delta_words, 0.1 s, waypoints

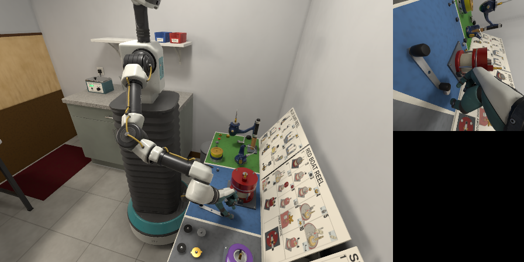R 160 668 491, 55 79 -27, 44 0 90, 18, tips 15 23 124, 16 70 126, 6 44 74, -10 40 66, -21 39 59. Base. Camera 712, 1 51 86, 100 -2 0

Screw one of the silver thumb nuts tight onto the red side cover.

R right 2 down 22 cw 1 open 1t500499500i500500500m500500500r500500500l500500499 B500500500
